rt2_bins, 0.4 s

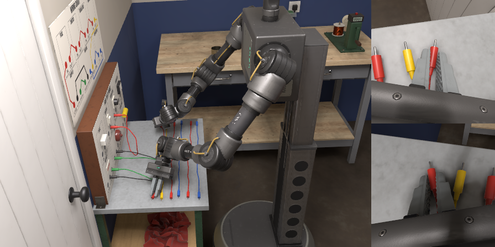R 539 -266 16, 28 -65 -70, -92 -40 0, 11. L 539 262 16, 29 65 -70, 91 -41 0, 11. Base. Camera 357 1449 1128, 2 -84 -54, -100 0 -5

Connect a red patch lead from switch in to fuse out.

0 101 136 162 138 122 149 255 107 121 155 118 119 112 255 128 128 128
